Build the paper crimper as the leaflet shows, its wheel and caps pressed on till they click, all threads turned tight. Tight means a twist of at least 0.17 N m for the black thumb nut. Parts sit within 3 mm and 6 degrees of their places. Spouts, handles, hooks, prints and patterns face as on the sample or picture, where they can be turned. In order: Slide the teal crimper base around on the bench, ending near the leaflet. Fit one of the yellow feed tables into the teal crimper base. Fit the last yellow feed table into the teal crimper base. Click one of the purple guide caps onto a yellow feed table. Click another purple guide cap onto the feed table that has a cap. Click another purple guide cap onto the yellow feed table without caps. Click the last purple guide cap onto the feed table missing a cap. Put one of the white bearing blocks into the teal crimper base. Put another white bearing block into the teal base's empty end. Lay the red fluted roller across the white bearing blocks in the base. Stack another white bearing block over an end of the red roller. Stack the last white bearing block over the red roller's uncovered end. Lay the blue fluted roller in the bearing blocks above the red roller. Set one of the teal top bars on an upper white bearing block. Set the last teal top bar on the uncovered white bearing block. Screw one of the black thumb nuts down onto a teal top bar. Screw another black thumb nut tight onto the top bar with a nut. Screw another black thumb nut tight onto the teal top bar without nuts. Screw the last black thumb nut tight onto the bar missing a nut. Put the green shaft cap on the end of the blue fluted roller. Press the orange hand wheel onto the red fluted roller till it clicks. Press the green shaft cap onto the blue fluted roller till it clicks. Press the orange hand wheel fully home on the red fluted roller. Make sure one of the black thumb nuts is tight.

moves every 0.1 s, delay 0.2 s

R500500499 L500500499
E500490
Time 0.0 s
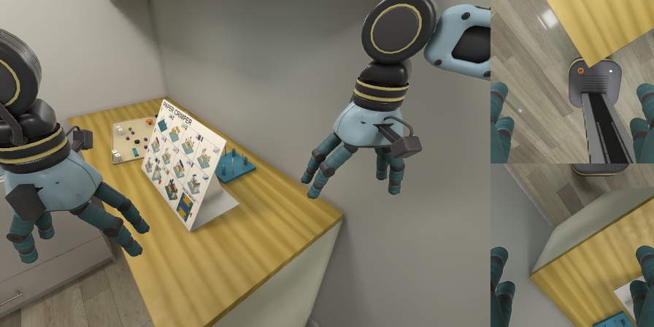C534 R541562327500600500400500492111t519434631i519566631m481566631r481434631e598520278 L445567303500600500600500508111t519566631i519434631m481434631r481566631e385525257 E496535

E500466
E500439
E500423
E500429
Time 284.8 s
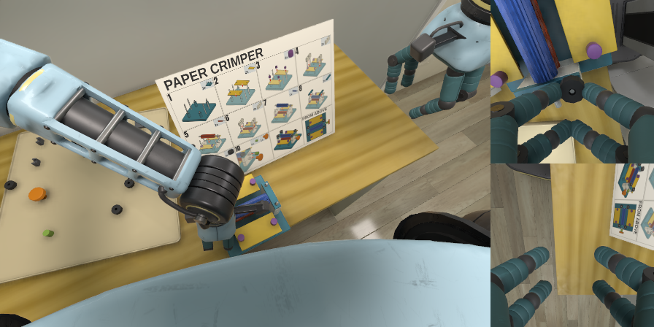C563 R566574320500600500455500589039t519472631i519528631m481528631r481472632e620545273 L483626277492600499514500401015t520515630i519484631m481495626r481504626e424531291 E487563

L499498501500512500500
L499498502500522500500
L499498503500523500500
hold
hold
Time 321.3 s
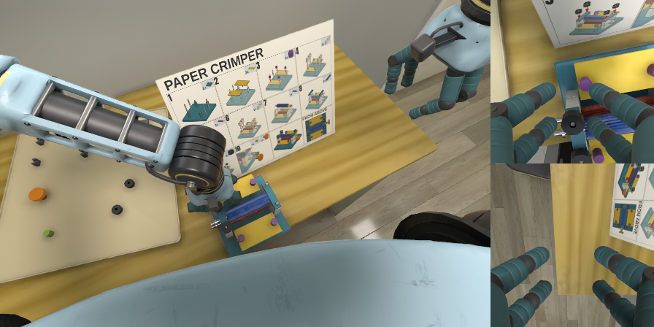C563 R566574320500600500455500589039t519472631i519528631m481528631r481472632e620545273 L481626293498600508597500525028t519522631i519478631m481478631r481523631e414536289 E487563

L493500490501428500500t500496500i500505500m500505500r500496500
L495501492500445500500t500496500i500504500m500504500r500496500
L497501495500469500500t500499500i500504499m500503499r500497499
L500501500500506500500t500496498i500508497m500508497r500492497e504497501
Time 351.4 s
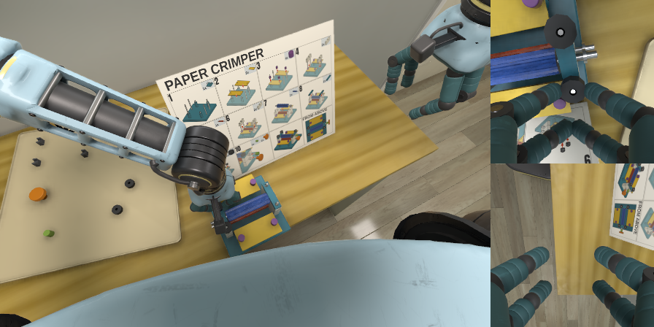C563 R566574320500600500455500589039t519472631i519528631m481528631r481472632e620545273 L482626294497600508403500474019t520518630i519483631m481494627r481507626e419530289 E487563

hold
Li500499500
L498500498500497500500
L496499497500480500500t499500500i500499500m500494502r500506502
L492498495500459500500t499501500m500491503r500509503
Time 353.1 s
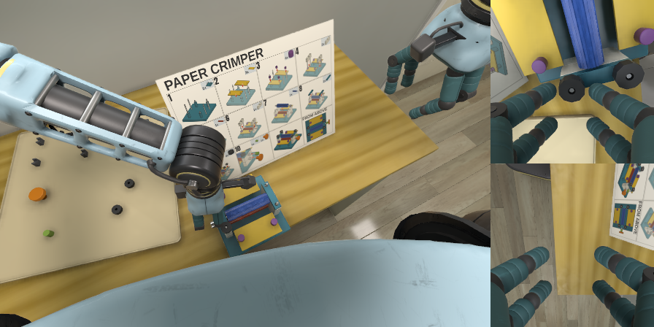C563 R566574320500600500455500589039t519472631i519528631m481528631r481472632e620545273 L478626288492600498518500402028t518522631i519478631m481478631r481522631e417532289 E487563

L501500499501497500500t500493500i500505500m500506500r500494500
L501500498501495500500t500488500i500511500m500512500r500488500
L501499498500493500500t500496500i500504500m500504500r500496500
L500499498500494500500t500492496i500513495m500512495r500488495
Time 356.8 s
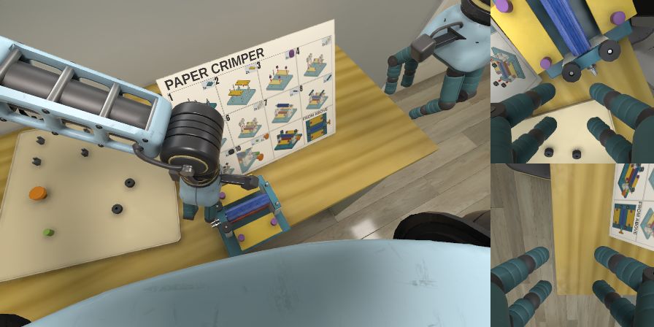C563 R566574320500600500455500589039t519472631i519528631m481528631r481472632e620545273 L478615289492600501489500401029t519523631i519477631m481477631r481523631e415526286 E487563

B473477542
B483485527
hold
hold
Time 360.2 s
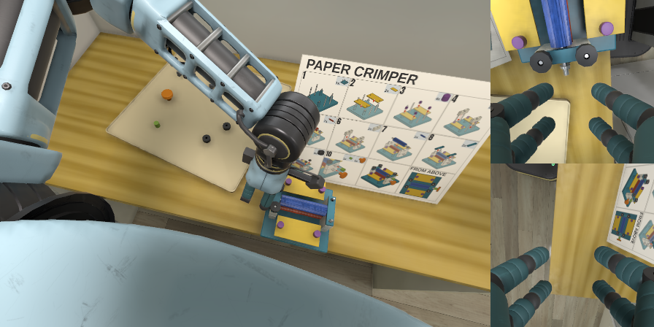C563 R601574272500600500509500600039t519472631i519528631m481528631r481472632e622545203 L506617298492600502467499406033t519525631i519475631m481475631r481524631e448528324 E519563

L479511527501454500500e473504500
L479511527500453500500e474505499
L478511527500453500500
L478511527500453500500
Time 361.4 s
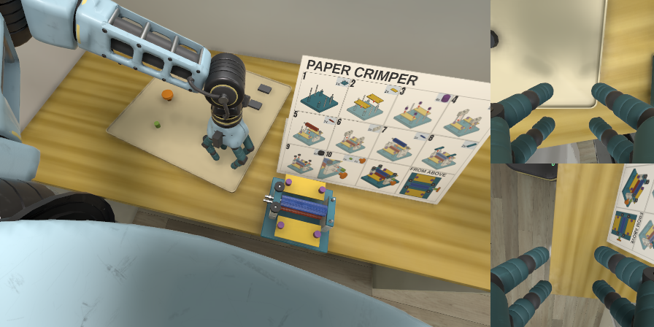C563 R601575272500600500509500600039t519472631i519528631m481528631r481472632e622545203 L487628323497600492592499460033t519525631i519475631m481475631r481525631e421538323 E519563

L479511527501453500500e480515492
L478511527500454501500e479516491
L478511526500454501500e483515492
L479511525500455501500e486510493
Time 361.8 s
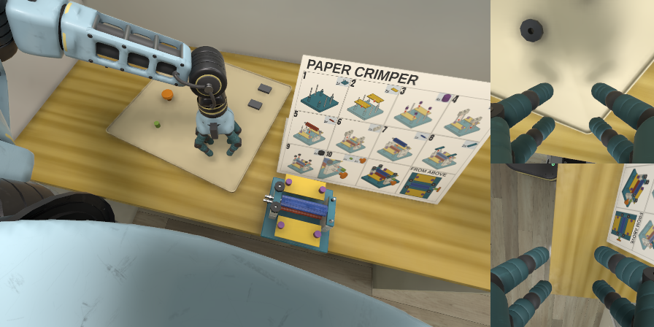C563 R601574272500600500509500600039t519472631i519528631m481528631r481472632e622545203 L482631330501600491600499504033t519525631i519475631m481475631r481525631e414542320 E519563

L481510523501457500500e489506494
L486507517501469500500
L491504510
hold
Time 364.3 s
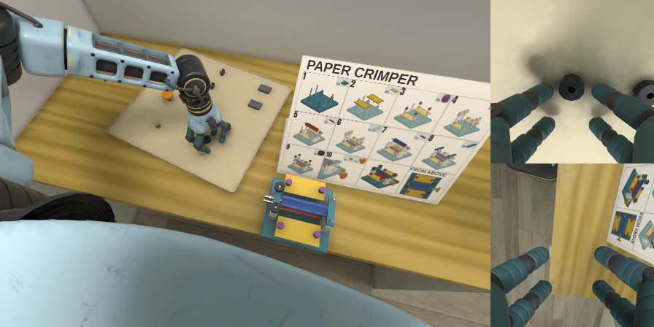C563 R601575272500600500509500600039t519472631i519528631m481528631r481472632e622545203 L473645342506600493574500567031t519524631i519476631m481476631r481524631e410550319 E519563

L499501499t500495500i500503500m500505500r500495500
Lt500498499m500503499r500497499
Lt500494498i500508498m500507498r500493498
Lt500491497i500512496m500511496r500489496
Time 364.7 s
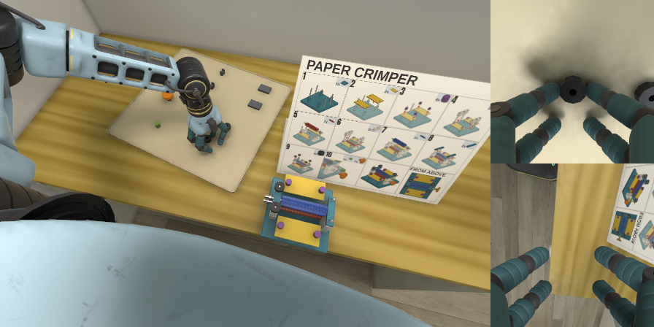C563 R601575272500600500509500600039t519472631i519528631m481528631r481472632e622545203 L473646342506600494574500567022t519520631i519482631m481481631r481519631e411550319 E519563

Lt500491497i500513495m500511496
L499499499t500491497m500508497r500492497
L500488499500499500500i500513495
L502475497500497500500
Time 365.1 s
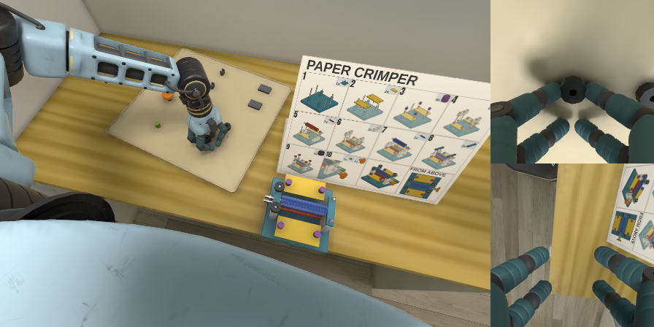C563 R601575272500600500509500600039t519472631i519528631m481528631r481472632e622545203 L473646342506600494574500567017t519517631i519484631m481492628r481509628e411550319 E519563

L512462490500491500500
L523456481500484500500
L536461472500479500500e512483506
L545469465500476500500e523485511
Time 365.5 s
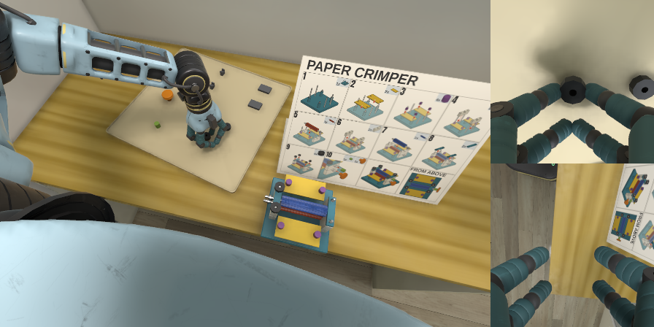C563 R601575272500600500509500600039t519472631i519528631m481528631r481472632e622545203 L474640341506600494572500569017t519517630i519484630m481493627r481507627e409548318 E519563

L551478461500476500500e532488515
L553483459499475500500e538491516
L553485458499475500500e545491516
L553486458499475499500
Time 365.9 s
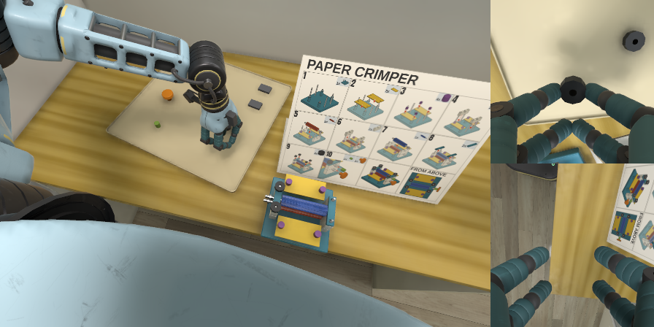C563 R601574272500600500509500600039t519472631i519528631m481528631r481472632e622545203 L486629333507600496554499584017t519517630i519484630m481493627r481507627e414543321 E519563

L554486458500475499500
L554487457500474499500
L554486457500474499500
L554486457500474499500
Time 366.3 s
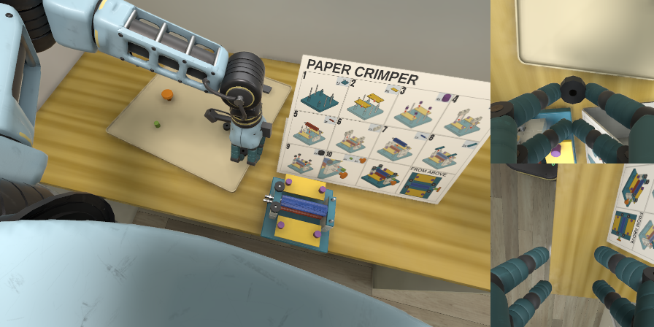C563 R601574272500600500509500600039t519472631i519528631m481528631r481472632e622545203 L501625322507600498533500594017t519517630i519484630m481493627r481507627e428540325 E519563

L554486458499475499500
L554486458499475499500e563495493
L554486458499475499500e562496489
L553487457500474499500
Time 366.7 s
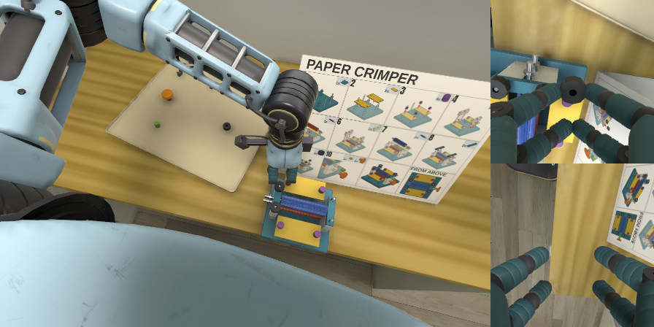C563 R601574272500600500509500600039t519472631i519528631m481528631r481472632e622545203 L520620307508600500503499600017t519517630i519484630m481493627r481507627e447539327 E519563

L554488457500474499500
L552492458500475499500
L544501465500477499500
L533510473500481499500
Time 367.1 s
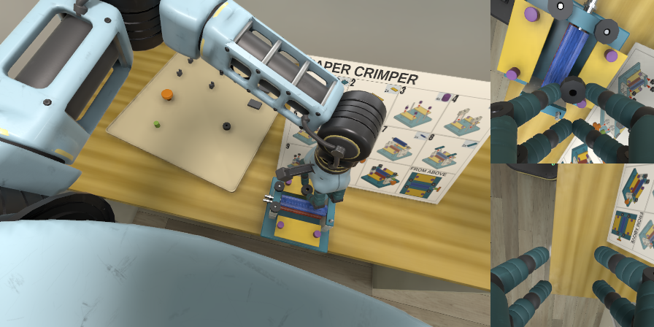C563 R601574272500600500509500600039t519472631i519528631m481528631r481472632e622545203 L535617296508600502479500598017t519517630i519484630m481493627r481507627e466538323 E519563

L520512483500487499500
L510510491
hold
hold
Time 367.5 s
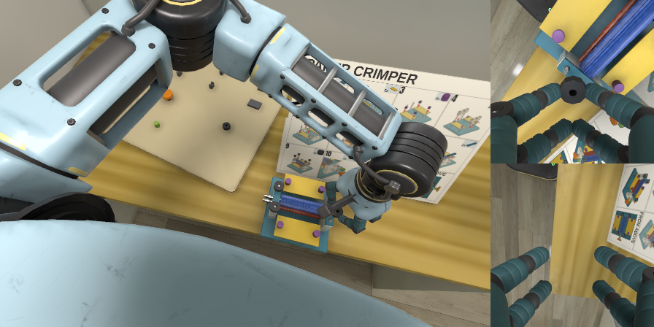C563 R601574272500600500509500600039t519472631i519528631m481528631r481472632e621545203 L549617286507600504457499590017t519517630i519484630m481493627r481507627e480540317 E519563

hold
hold
hold
hold
L498499500
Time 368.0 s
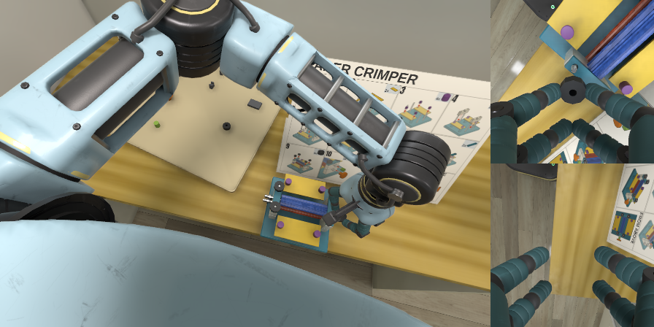C563 R601574272500600500509500600039t519472631i519528631m481528631r481472632e622545203 L551619285507600504453500588017t519517630i519484630m481493627r481507627e482541316 E519563

hold
L498499500
hold
L498500500
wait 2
L495501498499500500500
L492504496
L492507496
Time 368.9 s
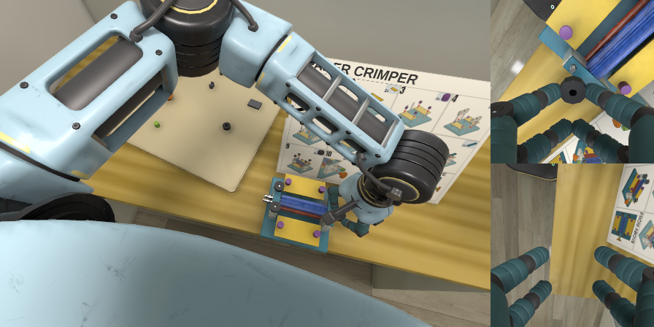C563 R601574272500600500509500600039t519472631i519528631m481528631r481472632e621545203 L550619285507600504453500588017t519517630i519484630m481493627r481507627e481541316 E519563

L494509497
L497509499t500492498i500514495
L498508499
L499508500
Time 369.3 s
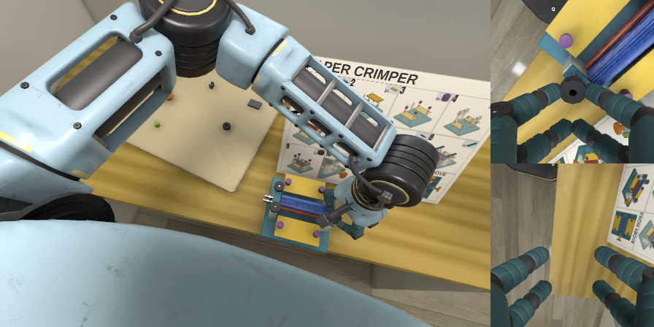C563 R601574272500600500509500600039t519472631i519528631m481528631r481472632e622545203 L549622284507600503453501588017t519517630i519484630m481493627r481507627e481542316 E519563

L499508500
L499508499
L498508499
L498506499
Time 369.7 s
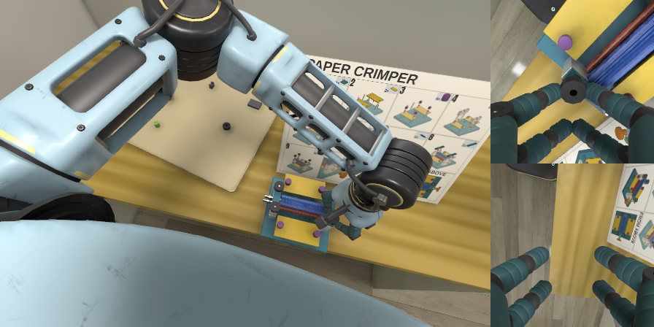C563 R601574272500600500509500600039t519472631i519528631m481528631r481472632e621545203 L549624284507600503453501588017t519518631i519484630m481493627r481507627e481543316 E519563

hold
hold
hold
L500501496500523500500t500491497i500516493m500504498r500496498
L500501493500546500500t500490497i500517493m500505498r500495498
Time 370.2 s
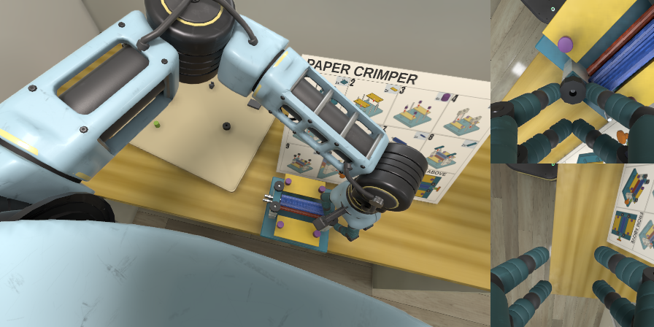C563 R601574272500600500509500600039t519472631i519528631m481528631r481472632e621545203 L549626284507600503453501588017t519517631i519484631m481493627r481507627e481544316 E519563

L500501489500566500500
L498501488500575500500
L496501488500578500500
L493501488500579500500
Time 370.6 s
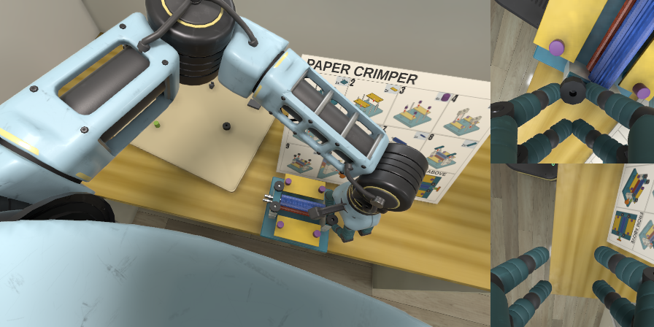C563 R601574272500600500509500600039t519472631i519528631m481528631r481472632e621545203 L549626283507600500486501599017t519517631i519484630m481494627r481507627e481545316 E519563

L491500490499579500500
L489500491499579500500
L488500494499579500500t500491497i500515494m500503499r500497499
L486500496499579500500
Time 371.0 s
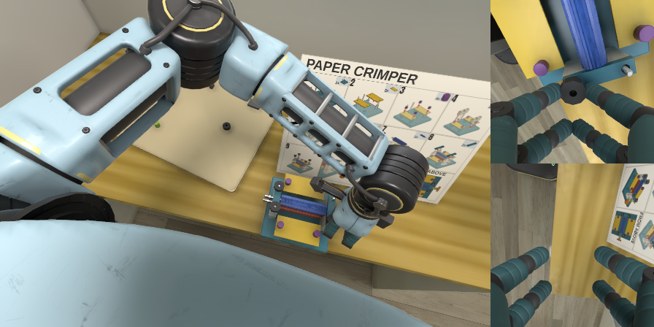C563 R601574272500600500509500600039t519472631i519528631m481528631r481472632e621545204 L548626279505600495563501577017t519517631i519484630m481494627r481506627e481547316 E519563

L486501498500580500500
L486501501500580500500
L486500504500580500500t500492497
L487500506499579500500
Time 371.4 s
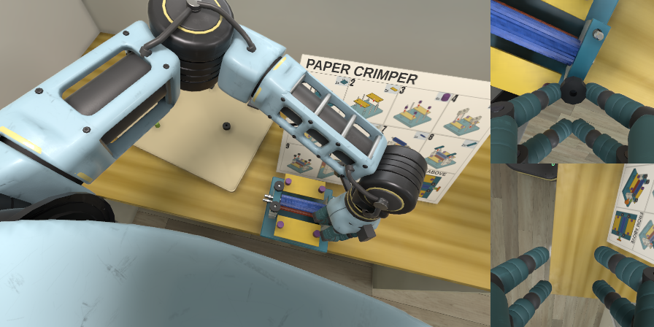C563 R601574272500600500509500600039t519472631i519528631m481528631r481472632e621545204 L545626277499600492600501505017t519517631i519484630m481494628r481507628e481548317 E519563

L489500508499579500500
L491500510500579500500t500490497i500516494m500505498r500496498
L494500511500579500500t500489497i500516493r500495498
L496500512500579500500
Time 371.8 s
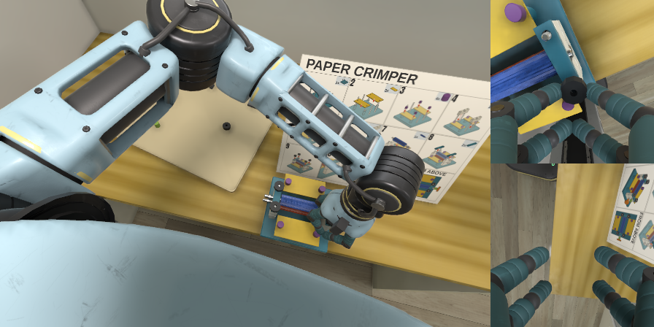C563 R601574272500600500509500600039t519472631i519528631m481528631r481472632e622545203 L541626279494600495570501428017t519518631i519484630m481494628r481507628e480548317 E519563

L499500512500578501500i500516493
L501500511500578501500t500490497
L503500510501578500500i500515494m500504498r500496498
L505500509500575500500t499491497i500514494m500503498r500497498
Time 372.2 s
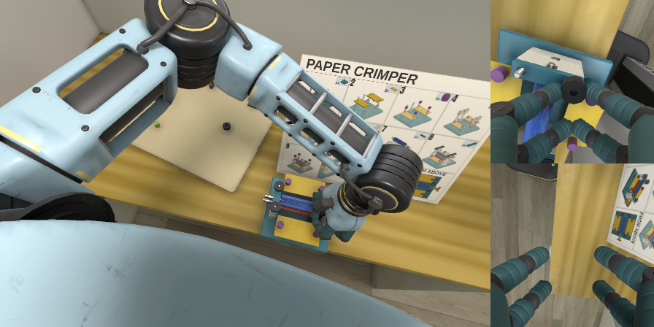C563 R601574272500600500509500600039t519472631i519528631m481528631r481472632e622545203 L540626283493600501493500400017t519518631i519485630m481494627r481507628e480547317 E519563

L504500506500556500500m500502499r500498499
Lt500492497
Lt500491497m500503499r500497499
Li500516493m500504498r500496498
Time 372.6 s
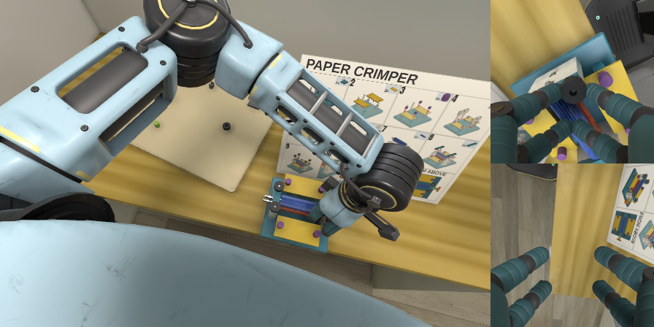C563 R601574272500600500509500600039t519472631i519528631m481528631r481472632e621545203 L541626285495600505430501428017t519517631i519484630m481494627r481507627e480547317 E519563

Lt500490497i500517493m500505498r500495498
hold
Lt500492498i500513495m500504498r500496498
Lt500497499i500504498m500501499r500499499
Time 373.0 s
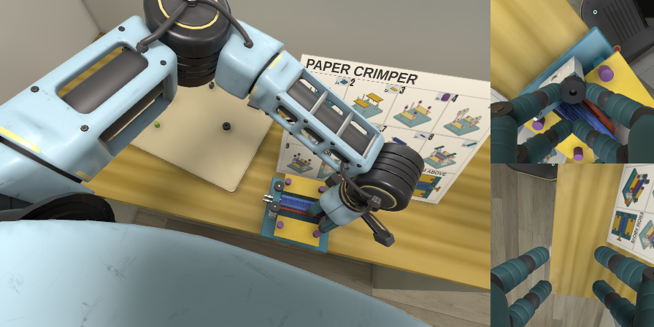C563 R601574272500600500509500600039t519472631i519528631m481528631r481472632e621545203 L542626286496600506418500443019t519518631i519483631m481493627r481507627e480546317 E519563

Lt500501500i500499500m500499500r500501500
Lt500503500i500497500m500497500r500503500
Lt500505500i500495500m500495501r500505501
Lt500506500i500495500m500489502r500510502
Lt500502500m500489503r500511503
Li500499500m500490502r500510502
L499499499500497500500m500494502r500506502
L496499496500477500500m500496501r500504501
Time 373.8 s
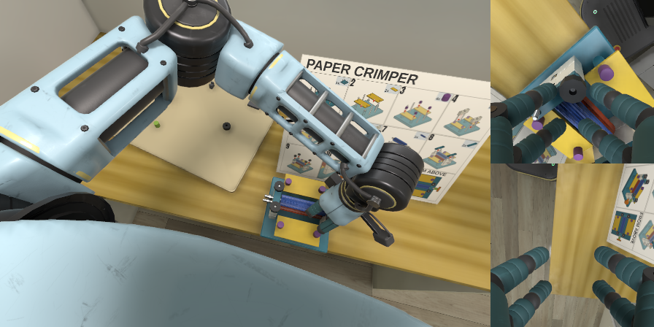C563 R601574272500600500509500600039t519472631i519528631m481528631r481472632e622545203 L542626286496600506418500443029t519523631i519478631m481485629r481516629e480546317 E519563

L494498493500454501500
L493499490500435501500e503500498
L494499489500426501500m500499500
L495499488500423500500
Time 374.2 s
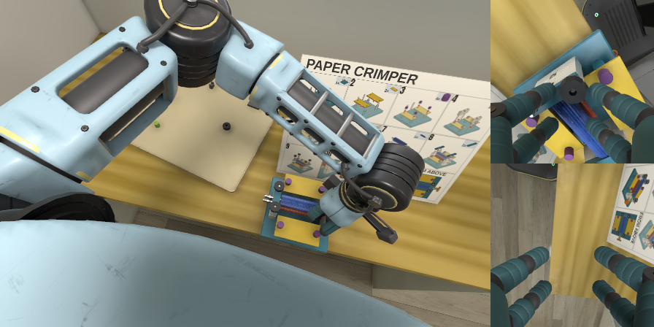C563 R601574272500600500509500600039t519472631i519528631m481528631r481472632e621545203 L541626286495600506424500435028t519522631i519478631m481479631r481521631e480547317 E519563

L498499488500421500500
L500499488500421500500
L502500489500420500500
L504500490500421500500
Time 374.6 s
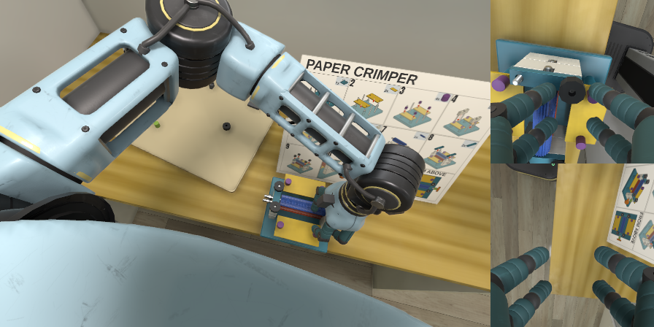C563 R601574272500600500509500600039t519472631i519528631m481528631r481472632e621545203 L540626282492600500491500400028t519522631i519478631m481478631r481522631e480547317 E519563

L507500491500420500500
L508499492500421500500
L510499494500420500500
L510499497500421500500
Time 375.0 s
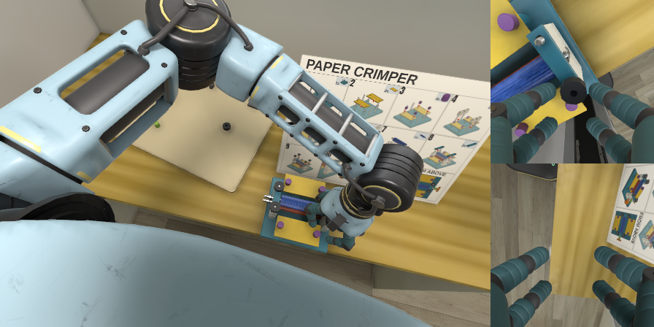C563 R601574272500600500509500600039t519472631i519528631m481528631r481472632e622545203 L541626279495600494576500435028t519522631i519478631m481478631r481522631e480548317 E519563

L511500500500420500500
L510500503500421500500
L509500505500421500500t499495500i500504500m500505500r500495500e503494498
L508500507500421500500e503493498
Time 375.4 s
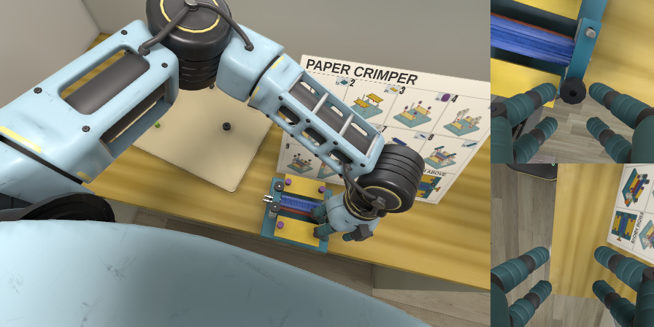C563 R601574272500600500509500600039t519472631i519528631m481528631r481472632e621545203 L545626277501600492599500513028t519522631i519478631m481478631r481522631e480548317 E519563

L506500507500424500500t500495500i500504500r500495500e503494498
L503500506500442500500t500497500i500504500m500504500r500496500e501495499
L501500503500467499500t500497499i500503499m500503499r500497499
L498500498500505499500t500494498i500509497m500509497r500492497
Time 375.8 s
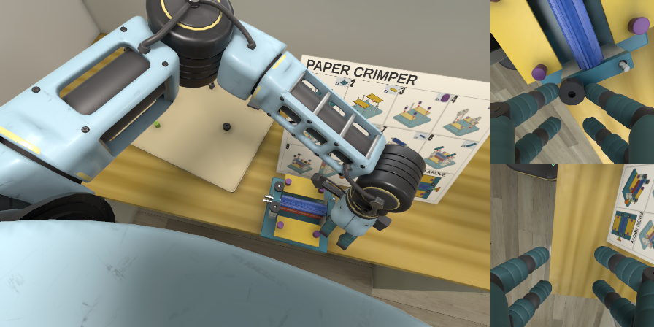C563 R601575272500600500509500600039t519472631i519528631m481528631r481472632e621545203 L548626280506600495556500583021t518518631i519481631m481482631r481518631e481546316 E519563

L496500494500539500500t500490495i500515494m500513494r500487494
L493500491500563500500t500489496m500512495r500487495
L491500491500574500500t500489496i500515494m500509496
L489500492500578500500m500505498
